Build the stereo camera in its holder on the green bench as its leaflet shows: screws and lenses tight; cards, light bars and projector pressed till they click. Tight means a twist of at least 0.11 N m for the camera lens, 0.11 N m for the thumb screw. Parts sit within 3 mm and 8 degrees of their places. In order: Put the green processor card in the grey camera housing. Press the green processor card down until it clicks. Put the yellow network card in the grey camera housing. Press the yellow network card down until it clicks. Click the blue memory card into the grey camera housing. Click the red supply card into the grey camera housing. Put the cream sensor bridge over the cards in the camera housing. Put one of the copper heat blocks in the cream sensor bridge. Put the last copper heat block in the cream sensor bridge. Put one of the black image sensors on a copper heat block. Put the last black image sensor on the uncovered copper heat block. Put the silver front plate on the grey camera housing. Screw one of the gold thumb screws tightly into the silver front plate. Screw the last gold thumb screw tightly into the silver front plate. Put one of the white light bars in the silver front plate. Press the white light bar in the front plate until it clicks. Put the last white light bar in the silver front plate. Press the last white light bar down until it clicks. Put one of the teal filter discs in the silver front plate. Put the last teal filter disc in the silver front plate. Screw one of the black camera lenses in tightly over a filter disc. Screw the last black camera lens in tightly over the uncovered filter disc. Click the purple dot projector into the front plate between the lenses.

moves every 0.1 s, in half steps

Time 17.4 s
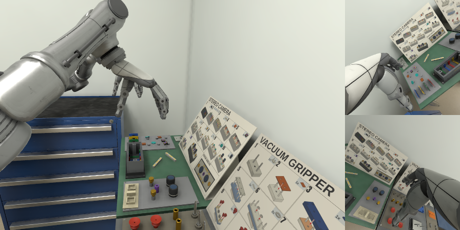C519 R480548393500600500600500507104t509490633i525612635m507613635r489613631e435530313 L447563504500600500400500492104t509510633i525388635m506387635r489387631e365558554

R498498498 L498498498
R498496498 L498494498
R498486496e502490502 L498486498e506490498
R498474496e502478500 L498474498e504478500
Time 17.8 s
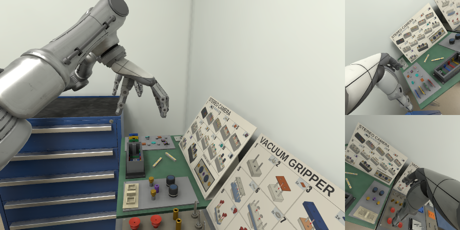C519 R480546393500600500600500507104t509490633i525612635m507613635r489613631e435529313 L447561504500600500400500492104t509510633i525388635m506387635r489387631e366557554

R496464496e502466500 L496462496e504466500
R496454498e502458502 L496454496e506460498
R498444498e500452504 L498444498e508452498
R498444498e500452504 L498442498e508452498
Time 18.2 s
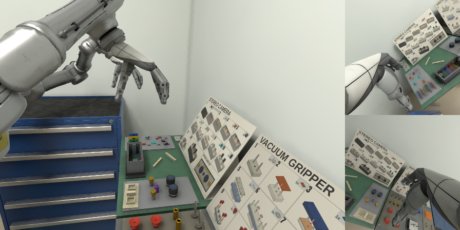C519 R480536393500600500600500507104t509490633i525612635m507613635r489613631e435520313 L447551504500600500400500492104t509510633i525388635m506387635r489387631e366548554

R498448498e500454504 L498446498e508456498
R498456496e502460502 L498454498e506460498
R498458496e502462500 L498458498e504462500
R498456498e502460502 L498456496e504460500
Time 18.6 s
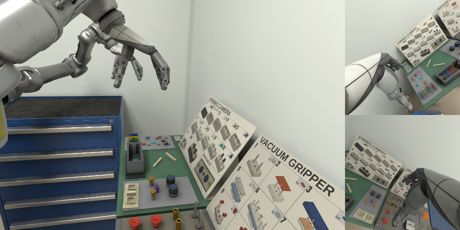C519 R480528393500600500600500507104t509490633i525612635m507613635r489613631e435510313 L447543504500600500400500492104t509510633i525388635m506387635r489387631e366538554

R496454498e502458502 L496454496e504460498
R496452498e502456502 L496452498e506458498
R498452496e502456502 L498452498e504458500
R498454496e502458502 L498452498e504456498
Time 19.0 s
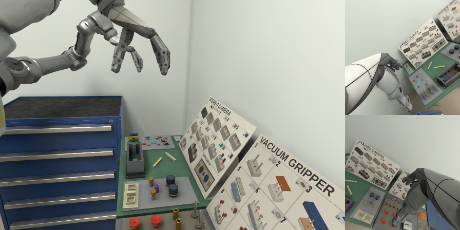C519 R480517393500600500600500507104t509490633i525612635m507613635r489613631e435500313 L447532504500600500400500492104t509510633i525388635m506387635r489387631e366529554

R498454496e502458502 L498454498e506458498
R498454498e502458502 L498454498e506458498
R498454498e502456502 L496452496e506458498
R496456498e502458502 L496454496e504458500
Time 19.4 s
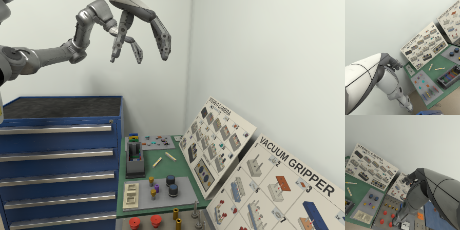C519 R480507394500600500600500507104t509490633i525612635m507613635r489613631e435491313 L447522504500600500400500492104t509510633i525388635m506387635r489387631e366519554

R496462496e502462500 L498462498e502462500
R498472496e502472500 L498472498e502472500
R498484496e502486500 L498484498e504486500
hold
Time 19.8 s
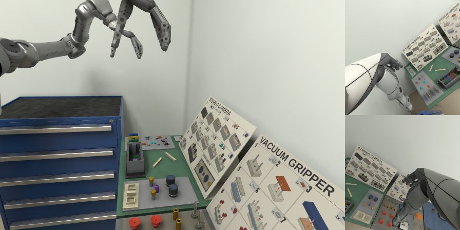C519 R480502393500600500600500507104t509490633i525612635m507613635r489613631e435484312 L447518504500600500400500492104t509510633i525388635m506387635r489387631e365512554

R498498498
hold
L496496496
hold
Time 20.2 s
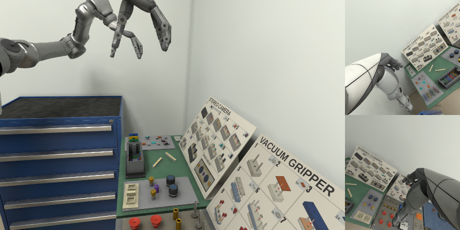C519 R480503394500600500600500507104t509490633i525612635m507613635r489613631e435484313 L447518504500600500400500492104t509510633i525388635m506387635r489387631e365512554

B504497503
B514490512
B526482522
B534476528
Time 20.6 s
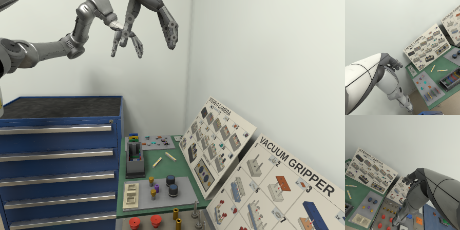C519 R486502396500600500599500512104t509490633i525612635m507613635r489613631e444484313 L449517505500600500401500487104t509510633i525388635m506387635r489387631e367512552

B535475529
B531478525
B520486517
hold
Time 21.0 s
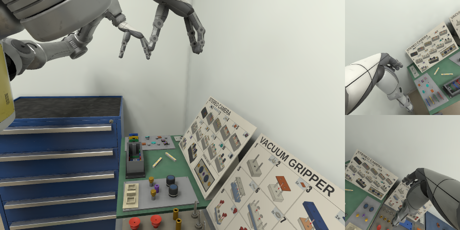C519 R501503398499600500598501518104t509490633i525612635m507613635r489613631e463484314 L457518505499600500402499481104t509510633i525388635m506387635r489387631e368512547

hold
hold
hold
hold
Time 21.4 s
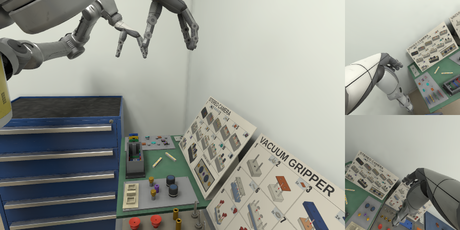C519 R498502400500600500598500518104t509490633i525612635m507613635r489613631e463484314 L454517506500600500402500481104t509510633i525388635m506387635r489387631e368512547

hold
hold
hold
hold
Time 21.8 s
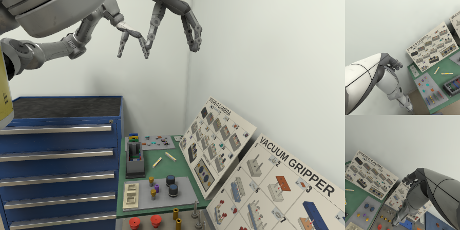C519 R499503399500600500598500518104t509490633i525612635m507613635r489613631e463484314 L455518506500600500402500481104t509510633i525388635m506387635r489387631e368512547

hold
hold
Li499500500m500504500
Li497500500m499525496r499517501
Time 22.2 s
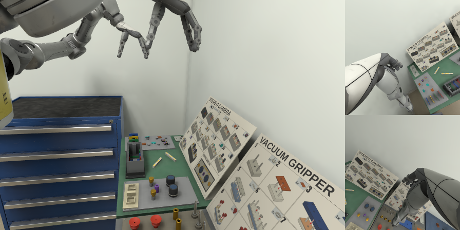C519 R499503400500600500598500518104t509490633i525612635m507613635r489613631e463484314 L455518506500600500402500481104t509510633i524387635m506391635r489388631e368512547

Li494500500m499554477r499546491
Li493500500m500555459r500565460
Lm501533455r501547443
Lm501512473r502519454
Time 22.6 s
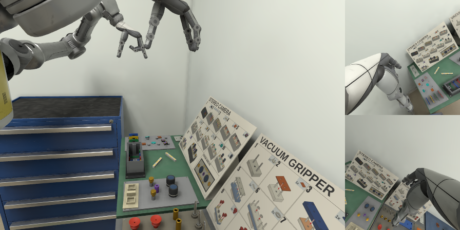C519 R499502400500600500598500518104t509490633i525612635m507613635r489613631e463484314 L455517506500600500402500481075t509510633i517388635m506450595r488455593e368512547

Lr501502480
Lm500501494r500500494
Lt500497501i499501501r500500498
R496498492 L496506496500504500500t501494501i499505501
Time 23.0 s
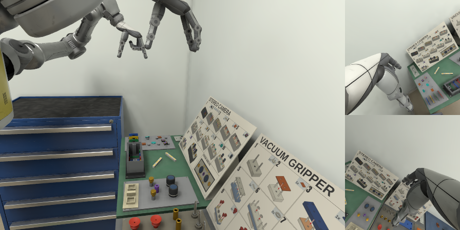C519 R499502399500600500598500518104t509490633i525612635m507613635r489613631e463484314 L455518506500600500402500482071t509509633i516390635m506453581r489457571e368512547

R496498488 L496516494500512500500t502491501i500508501
R497498478 L498530490500522500500t502490500i500509500
R497498470 L500544490500532500500t501491500i500510500
R496498458 L500550490500536500500t502491500i500510500
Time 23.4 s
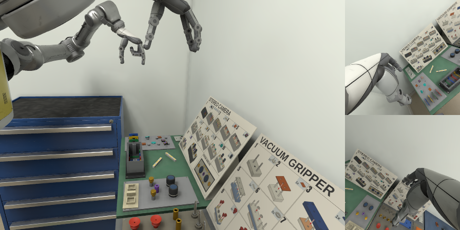C519 R499502395500600500598500518104t509490633i525612635m507613635r489613631e462485311 L455526505499600500400499500052t511496634i516403636m506453580r489457571e365517548

R496498450 L498550490500538500500t502491500i500510500
R498498442 L498546490500538498500t502490500i500510500
R498498438 L498544492500538498500t502491500i500510500
R498498432 L498542492500538500500t502491500i500511500
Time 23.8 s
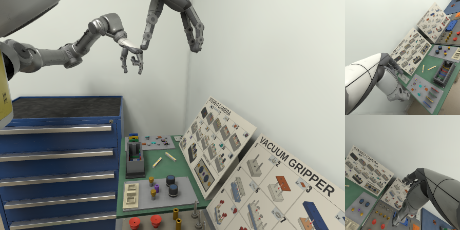C519 R499502385500600500598500518104t509490633i525612635m507613635r489613631e459486301 L455535503500600500403500525036t513486634i516414636m506453580r489457571e362525548

R497500428 L500542492500538500500t501492500i500511500
R497498424 L500540492500538500500t501493500i500511500
R495498422 L500540492500538500500t501493500i500511500
R495498422 L498538492500538500500t502491500i500507500
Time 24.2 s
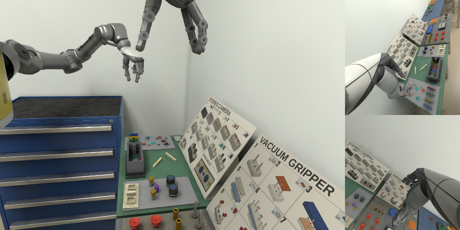C519 R498502369500600500598500518104t509490633i525612635m507613635r489613631e452488288 L456544502500600500414500551019t514476634i516428636m506453580r489457571e362532547

R495500422 L498540492500536500500t502490500i500506499
R497498424 L498540492500536500500t500498499i501506498
R497498426 L498540492500538500500t501488496i503516495m500500498r500500498
R497498430 L498540494502538500500t500499500i500500501m501500500r500499500
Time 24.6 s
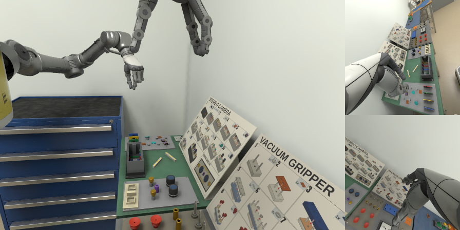C519 R498502353500600500598500518104t509490633i525612635m507613635r489613631e444490276 L455553501500600500431500573005t516467633i518439634m506453580r489457571e365539546

R498500434 L500542494500538500500t500499501m500500501r500500501
R496498440 L500544492500538500500t499502502i498492502m500500501
R496498446 L500544492500538500500
R496500454 L498546494502538502500t500499500
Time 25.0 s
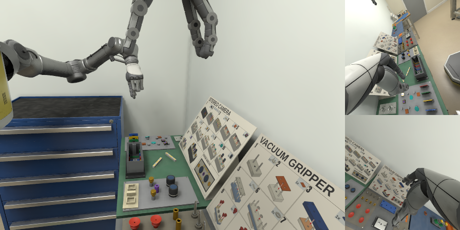C519 R498502339500600500598500518104t509490633i525612635m507613635r489613631e436491267 L456564499500600500458500591006t516466634i517434635m507453580r489457572e369545544

R497498462 L498550494502536500500
R497498472 L500550492500534500500
R497498484 L500546494500528500500
R498498492 L498530496500518500500
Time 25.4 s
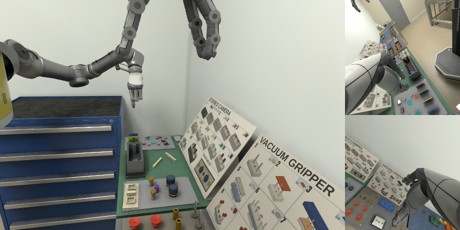C519 R498502335500600500598500518104t509490633i525612635m507613635r489613631e432491264 L456573498500600500478500598005t516465634i517434635m507453580r489457572e373550541

hold
L496500500
hold
hold
hold
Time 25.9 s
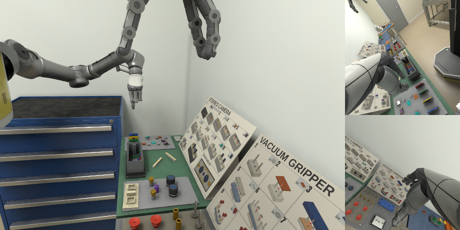C519 R497502334500600500598500518104t509490633i525612635m507613635r489613631e432491264 L456575498500600500481500598005t516465634i517434635m507453580r489457572e374551541

hold
R498498498
R496498498
hold
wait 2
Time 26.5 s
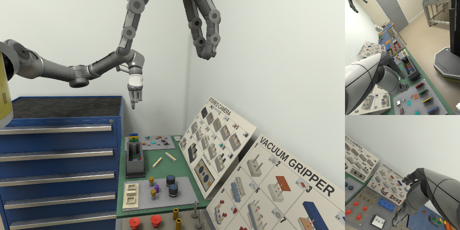C519 R497502334500600500598500518104t509490633i525612635m507613635r489613631e432491264 L456575498500600500481500598005t516465634i517434635m507453580r489457572e374551541

L498498498e504492502
Le497456514
Le491420524
Le491406524
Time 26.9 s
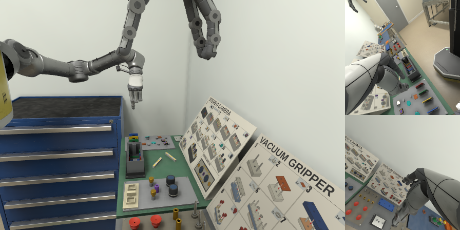C519 R498502334500600500598500518104t509490633i525612635m507613635r489613631e432491264 L456575498500600500481500598005t516465634i517434635m507453580r489457572e372542544

Le493408518
Le496412512
Le502420506
Le506428502
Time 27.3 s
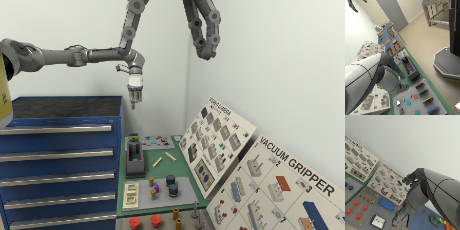C519 R497502334500600500598500518104t509490633i525612635m507613635r489613631e432491264 L456575498500600500481500598005t516465634i517434635m507453580r489457572e371523547

Re504500502 Le508434498
Le512438496
Le512444494
L496496500500500500500e512454494
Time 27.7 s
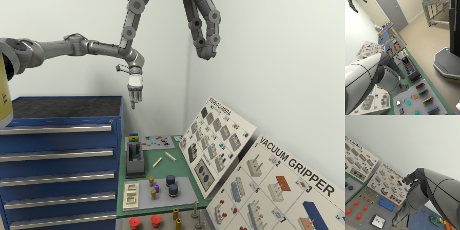C519 R497502334500600500598500518104t509490633i525612635m507613635r489613631e432492264 L456575498500600500481500598005t516465634i517434635m507453580r489457572e372509546

Le516452491
L498498500e516460491
hold
hold
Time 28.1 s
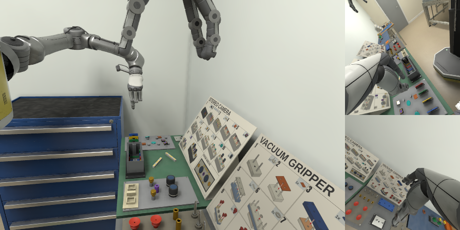C519 R497502334500600500598500518104t509490633i525612635m507613635r489613631e432491264 L456575498500600500481500598005t516465634i517434635m507453580r489457572e373502545

hold
L496502500
L496510498
L498534498
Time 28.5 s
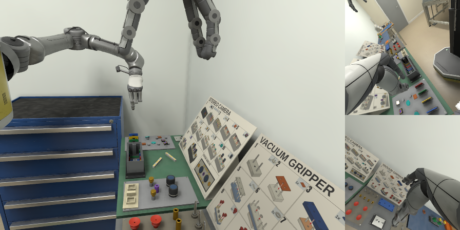C519 R497502334500600500598500518104t509490633i525612635m507613635r489613631e432491264 L456577498500600500481500598005t516465634i517434635m507453580r489457572e373502545

L498560498
L498586500
L498600500
L498606498e528548497
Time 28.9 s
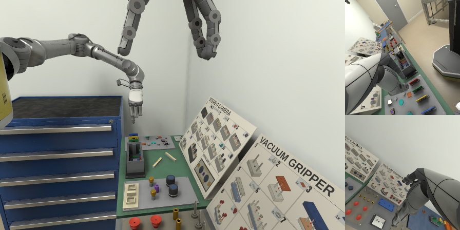C519 R498502334500600500598500518104t509490633i525612635m507613635r489613631e432491264 L456593498499600500481500598005t516465634i517434635m507453580r489457572e377510545

L498600498e530546495
L498582498e526542495
L496560498
L496532498
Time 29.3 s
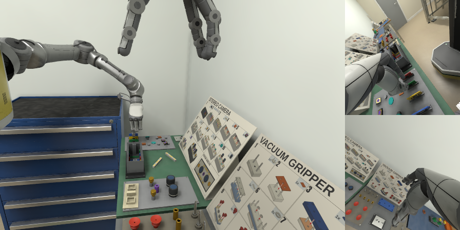C519 R498502334500600500598500518104t509490633i525612635m507613635r489613631e432491264 L455612498499600500481500598005t516465634i517434635m507453580r489457572e381518544

hold
L498500498
hold
hold
L500498500
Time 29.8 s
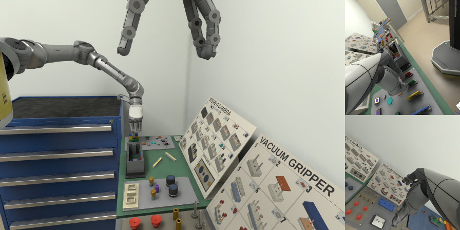C519 R497502334500600500598500518104t509490633i525612635m507613635r489613631e432491264 L455613498500600500481500598005t516465634i517434635m507453580r489457572e381519544

hold
hold
L498514500
L498528500
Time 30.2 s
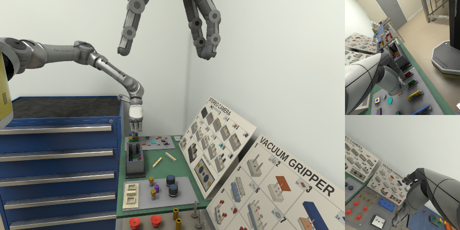C519 R497502334500600500598500518104t509490633i525612635m507613635r489613631e432491264 L456614498500600500481500598005t516465634i517434635m507453580r489457572e382520544

L498532500
L498524500
L498512500500500498500
hold
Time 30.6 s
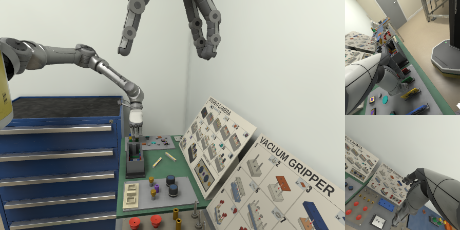C519 R498502334500600500598500518104t509490633i525612635m507613635r489613631e432491264 L456619498500600500481500598005t516465634i517434635m507453580r489457572e383523544

hold
Lt500499500i500501500
L498500498t501496500i501504500
hold
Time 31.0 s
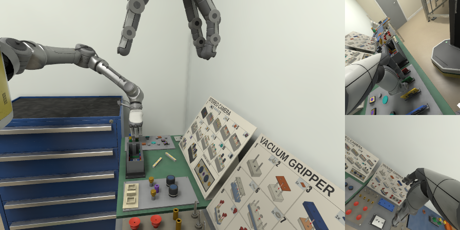C519 R497502334500600500598500518104t509490633i525612635m507613635r489613631e432491264 L456619498501600500481500598003t516464634i517436635m507453580r489457572e383523544

Lt500496500i500504500
Lt501496500i500504500
Li500504500
Lt501496500i501504500
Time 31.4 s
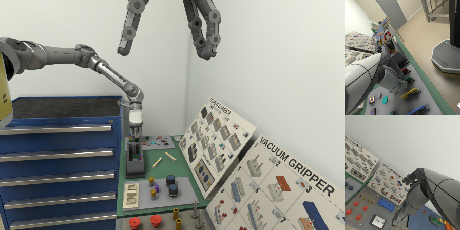C519 R497502334500600500598500518104t509490633i525612635m507613635r489613631e432491264 L456620498500600500481500598000t517459634i518441635m507453580r489457572e383523544

L498498500i501504500
Li500502500
Lt500497499i500504498m500500499r500500499
Lt501495498i501506497m500500496r500500497
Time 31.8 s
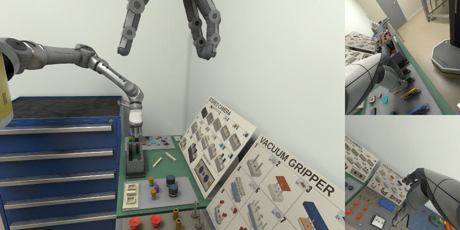C519 R497502334500600500598500518104t509490633i525612635m507613635r489613631e432491264 L456619498500600500481500598000t517458634i518443635m507453580r489457571e382523544

hold
Lt500494498i501506498m500500497r500500497
Lm500500497r500500497
Lm500500497r500500497
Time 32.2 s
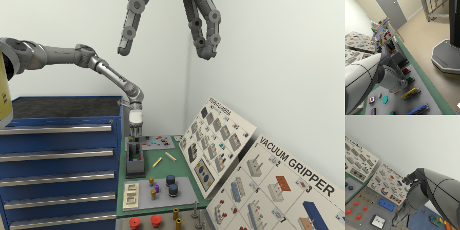C519 R497502334500600500598500518104t509490633i525612635m507613635r489613631e432491264 L456620498500600500481500598000t517457634i518443635m507453575r489457567e383523544

L498494500t500494498m500500497r500500497
L498478498t500494498m500500497r500499497
L498460496
L500454490
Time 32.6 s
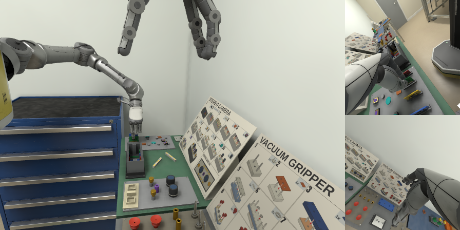C519 R498502334500600500598500518104t509490633i525612635m507613635r489613631e432491264 L456614497501600500481500598000t517457634i518443635m507453572r489456564e381521544

L501454482t500494498m500499499r500499499e506476500
L505458470500498500500
L506462458
L508466446500498502500
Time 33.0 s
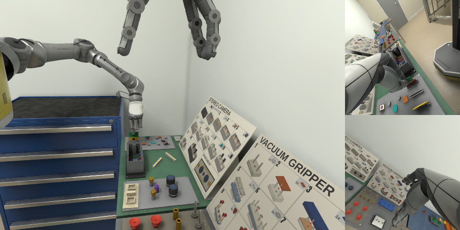C519 R497502334500600500598500518104t509490633i525612635m507613635r489613631e432491264 L457606490500600500480500598000t517457634i518443635m507452571r489455563e382516544

L512468436
L513474425500498500500
L513478419498496498500e541496484
L513486419
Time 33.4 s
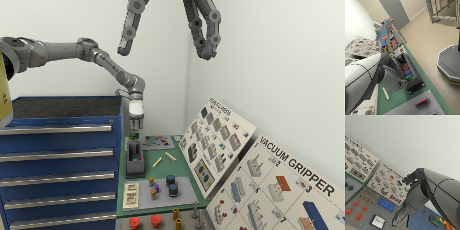C519 R497502334500600500598500518104t509490633i525612635m507613635r489613631e432491264 L460601477500600500478500598000t517457634i518443635m507452571r489455563e388515542

L511494426500498500500
L506508446
L503516470
L500514488
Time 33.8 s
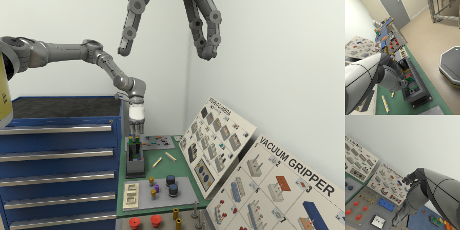C519 R498503334500600500598500518104t509490633i525612635m507613635r489613631e432491264 L462603465499600501477499597000t517457634i518443635m507452571r489455563e395517539

L498506498
hold
hold
hold
L498502500
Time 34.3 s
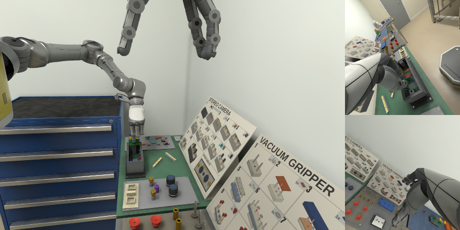C519 R497502334500600500598500518104t509490633i525612635m507613635r489613631e432491264 L462604464500600500477500597000t517457634i518443635m507452571r489455563e396517539

L496508500498500498500
L496520500
L496526502
L496522500
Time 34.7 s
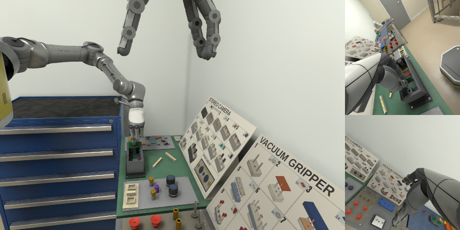C519 R497502334500600500598500518104t509490633i525612635m507613635r489613631e432491264 L462607465500600499478501597000t517457634i518443635m507452571r489455563e396520538

L498514500
L498510500
L498510500
L498508500
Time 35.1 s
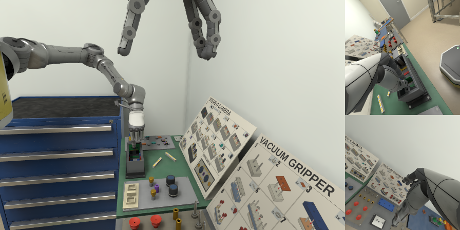C519 R498502334500600500598500518104t509490633i525612635m507613635r489613631e432491264 L462610465500600499478501597000t517457634i518443635m507452571r489455563e396522538

L498508500
hold
hold
hold
L498500500t501485495i503516494m500501501r500500501
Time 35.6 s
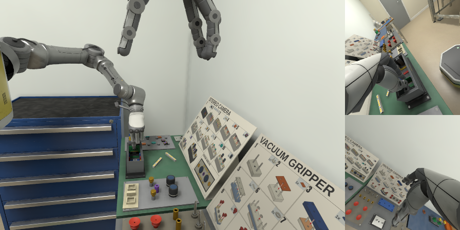C519 R497502334500600500598500518104t509490633i525612635m507613635r489613631e432491264 L462612465500600499478501597000t517457634i518443635m507452571r489455563e396522538

L498502498t501484494i503517493
Lt500495498i500505498m500499500r500500501
Lt500501500i500499500m500499499r500500499
Lt500501500i500498500
